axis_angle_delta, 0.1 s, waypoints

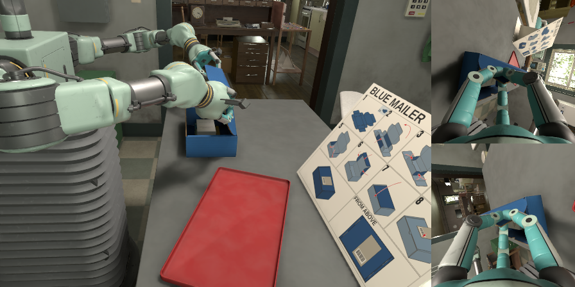R 584 -143 1008, 50 71 -50, -60 -13 -79, 0, tips 0 -6 145, 6 2 146, -7 6 146. L 580 151 1009, 51 -70 -50, 60 -12 79, 0, tips 0 5 146, 6 -3 146, -8 -6 146. Base. Camera 478 -897 1308, 9 88 -47, 100 -8 4

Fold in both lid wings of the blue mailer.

right position: -0.7 1.3 -0.1; rotation: 0.34 0.55 -0.76 12.4; gripper: 2.5; thumb: 0.0 1.9 -1.3; index: -2.8 -1.5 -2.3; middle: 2.7 -1.7 -2.2
left position: -0.7 -1.2 -0.2; rotation: -0.34 0.56 0.76 12.5; gripper: 2.6; thumb: 0.0 -2.2 -1.5; index: -2.7 1.5 -2.3; middle: 2.7 1.8 -2.3
base: 0.0 0.0 0.0
